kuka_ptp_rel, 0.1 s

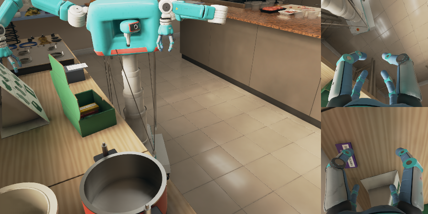R joints 63 128 -100 102 114 -58 -74, 189 -676 118, 1 1 -100, 63 78 1, 118, tips 0 -65 123, 66 0 123, 0 66 123, -66 0 123. L joints 71 61 -49 139 99 -100 33, 292 199 198, 2 -2 -100, -49 87 -3, 50, tips 0 32 123, 32 0 123, 0 -32 123, -32 0 123. Torso joints 482. Base. Camera 1631 -9 607, -86 11 -50, 14 99 -4

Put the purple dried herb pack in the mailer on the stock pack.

R: PTP_REL {A1 0.43, A2 -2.94, A3 -2.15, A4 -6.88, A5 3.53, A6 -0.57, A7 -8.02}
R: GRIP(118.0)
L: GRIP(50.9)
